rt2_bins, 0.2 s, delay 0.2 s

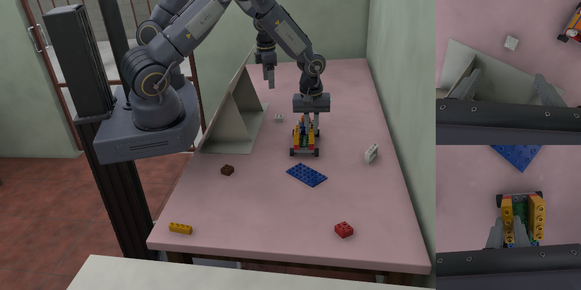R 529 -135 830, 0 0 -100, -95 33 0, 14. L 452 140 912, 0 0 -100, 0 -100 0, 86. Base. Camera 213 -1149 1417, 1 87 -50, 99 -9 -14

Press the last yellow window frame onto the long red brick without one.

0 128 128 124 128 128 128 255 128 128 128 128 128 128 57 128 128 128
